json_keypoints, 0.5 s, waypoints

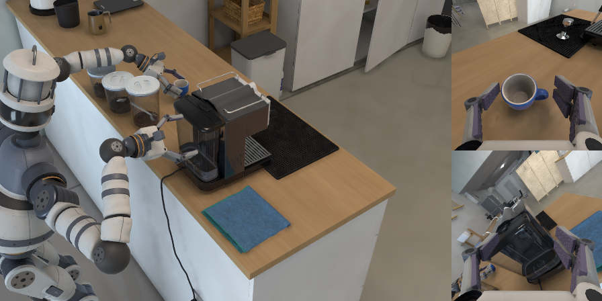R 413 -306 262, 97 3 -23, -13 -76 -64, 100. L 692 205 53, 62 -55 -56, -66 -75 0, 97. Camera -193 -1360 1223, 44 63 -64, 82 -57 1
{"right": {"points": [296.0, -308.8, 289.5, 420.5, -259.9, 300.7, 405.2, -351.2, 223.9]}, "left": {"points": [617.0, 270.7, 120.3, 653.1, 161.4, 52.7, 730.3, 249.1, 53.1]}}

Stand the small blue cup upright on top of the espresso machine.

{"right": {"points": [296.0, -309.0, 289.9, 420.4, -260.0, 301.3, 405.2, -351.4, 224.4]}, "left": {"points": [619.0, 269.4, 117.8, 659.6, 164.6, 50.5, 728.7, 243.5, 51.1]}}
